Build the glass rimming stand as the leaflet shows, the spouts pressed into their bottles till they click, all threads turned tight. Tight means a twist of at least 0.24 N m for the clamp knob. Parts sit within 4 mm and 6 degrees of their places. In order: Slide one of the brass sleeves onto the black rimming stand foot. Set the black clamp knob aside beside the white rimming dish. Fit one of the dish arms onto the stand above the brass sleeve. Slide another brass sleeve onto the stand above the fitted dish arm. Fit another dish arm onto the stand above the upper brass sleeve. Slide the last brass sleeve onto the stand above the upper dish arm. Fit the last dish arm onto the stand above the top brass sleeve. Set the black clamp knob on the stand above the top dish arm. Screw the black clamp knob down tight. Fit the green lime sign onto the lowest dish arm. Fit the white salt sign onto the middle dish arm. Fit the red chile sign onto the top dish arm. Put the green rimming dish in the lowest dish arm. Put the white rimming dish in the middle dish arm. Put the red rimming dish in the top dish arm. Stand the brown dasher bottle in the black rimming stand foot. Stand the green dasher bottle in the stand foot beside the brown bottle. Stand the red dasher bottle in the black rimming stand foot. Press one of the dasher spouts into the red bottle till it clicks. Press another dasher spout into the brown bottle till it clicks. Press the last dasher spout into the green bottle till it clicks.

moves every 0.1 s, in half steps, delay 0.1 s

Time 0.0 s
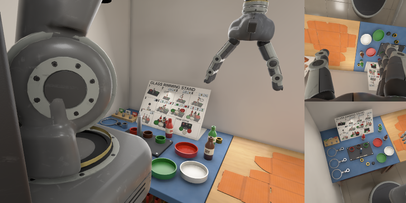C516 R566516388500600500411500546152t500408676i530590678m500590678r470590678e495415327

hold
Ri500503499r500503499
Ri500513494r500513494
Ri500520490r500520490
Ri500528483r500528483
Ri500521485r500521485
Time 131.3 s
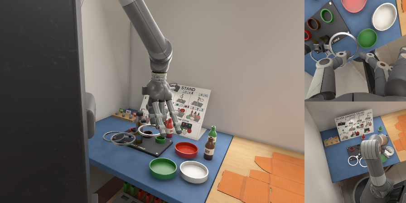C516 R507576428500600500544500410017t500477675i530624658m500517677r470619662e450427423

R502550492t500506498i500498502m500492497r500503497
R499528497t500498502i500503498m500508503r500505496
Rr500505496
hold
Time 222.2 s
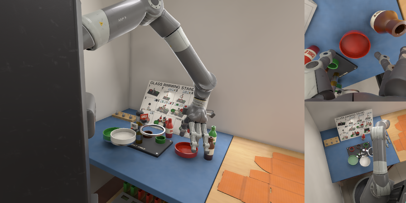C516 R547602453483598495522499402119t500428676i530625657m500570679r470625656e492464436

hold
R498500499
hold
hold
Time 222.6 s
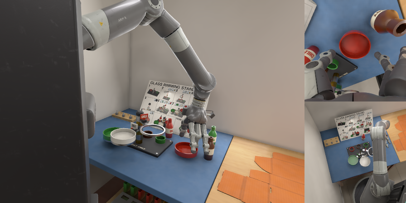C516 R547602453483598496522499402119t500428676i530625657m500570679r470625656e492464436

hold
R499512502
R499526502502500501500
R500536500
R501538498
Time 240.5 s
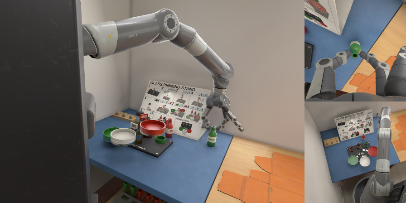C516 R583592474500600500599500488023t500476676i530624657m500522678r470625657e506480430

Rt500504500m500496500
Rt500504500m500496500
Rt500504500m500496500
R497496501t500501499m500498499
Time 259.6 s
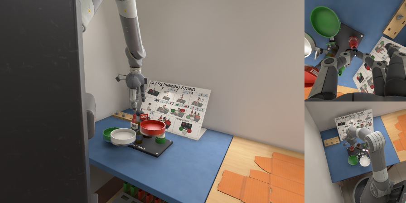C516 R479574495501600507513493599003t500486676i530595676m500512678r470598675e463432425

R499520497502502501500
R501520498
R501516498
R500514500
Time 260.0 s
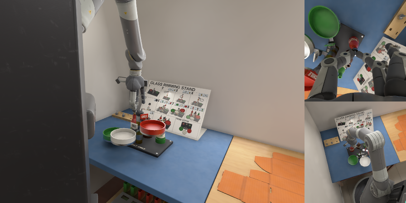C516 R479578494500600507514493599003t500486676i530595676m500512678r470597675e464434427

R500514500
R500508500
hold
hold
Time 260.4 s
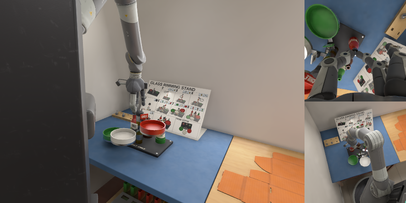C516 R479580494500600507514493599003t500486676i530595676m500512678r470597675e464435428

hold
hold
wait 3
R500508500
R500518500
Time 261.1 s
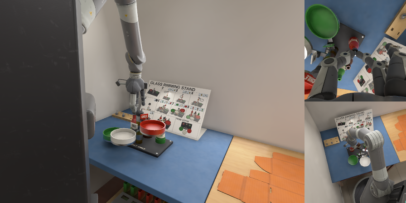C516 R479580494500600507514493599003t500486676i530595676m500512678r470598675e464435428

R498522499
R499528497
hold
hold
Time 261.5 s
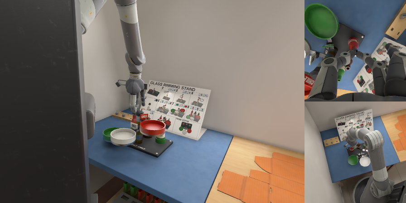C516 R479581494501600508514492599002t500487675i530595676m500512677r470597675e464435429

R500514500
R498500499
R500490500
R500482500
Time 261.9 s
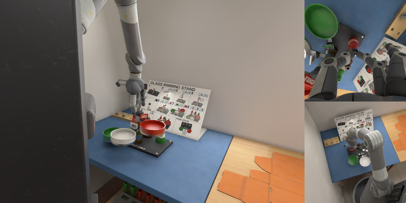C516 R479581494500600507514493599003t500486676i530595676m500512678r470597675e464435428

R500484500
hold
R500498500
hold
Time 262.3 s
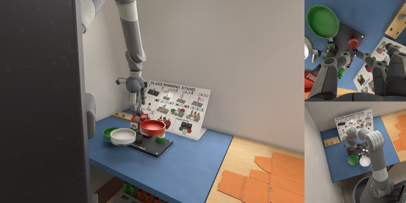C516 R479578494500600507514493599003t500486676i530595676m500512678r470597675e464434427

hold
hold
hold
R500506500
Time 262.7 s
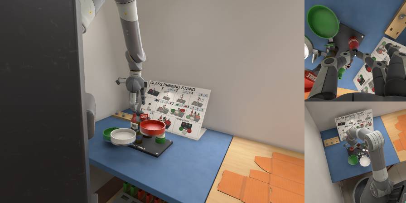C516 R479578494500600507514493599003t500486676i530595676m500512678r470597675e464434427

R500512500
R500512500
R500510500t500506498m500491497r500499500
Rt500502499m500497499
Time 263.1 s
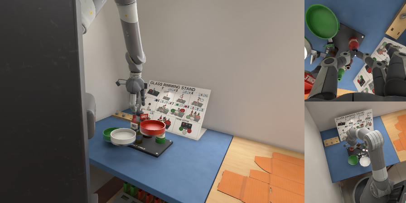C516 R479581494500600507514493599003t500486676i530595676m500512678r470597676e464435429

Rt500499500m500501500r500501500
Rt500498500m500502500r500501500
Rt500497500m500503500
Rt500495500m500504500
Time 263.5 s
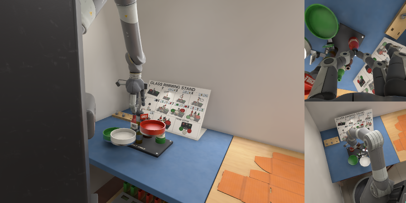C516 R479581494500600507514493599006t500484676i530595676m500514678r470598675e464435429

Rt500494500i500514493m500505500r500513492
Rt500495500i500520489r500516490
Rt500498500i500522486r500516490
R499486502i500515489r500515489
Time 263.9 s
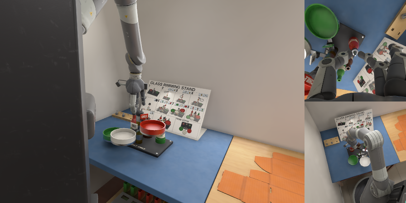C516 R479581494500600507514493599017t500479676i530610668m500519678r470610668e464435429

R498466503i500511492r500512491
R490462524i500507495
R478472557r500504496
R468494581
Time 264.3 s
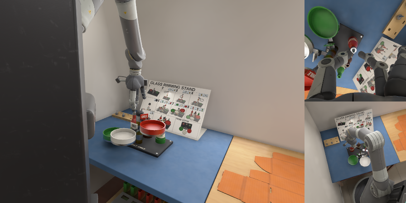C516 R478575498500600508514492599017t500479676i530624658m500519678r470624658e462434429

R465518591r500501499e492542556
R464530588i500502498e494552561
R466532589i500502498e487556562
R465532591e483560560
